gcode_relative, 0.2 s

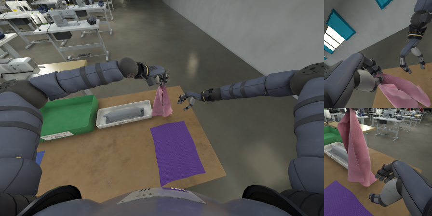R 570 -133 141, -23 53 -82, 84 54 11, 42, tips 15 18 125, 21 75 126, 4 75 125, -12 76 122, -27 78 109. L 585 -3 307, 21 -23 -95, -64 70 -31, 0, tips 17 -43 122, 21 -57 125, 4 -55 124, -13 -51 122, -28 -53 109. Base. Head 0 52. Camera 125 0 685, 61 0 -79, 0 -100 0

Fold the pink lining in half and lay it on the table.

T1 G91 G1 X1.0 Y5.3 Z-0.6 A2.4 B5.2 C-0.7 S34.9
T1 M100 (thumb) 0.6 3.2 -0.5
T1 M100 (index) 0.0 -1.8 -0.5
T1 M100 (middle) 0.0 -1.2 -0.5
T1 M100 (ring) 0.0 -1.3 0.0
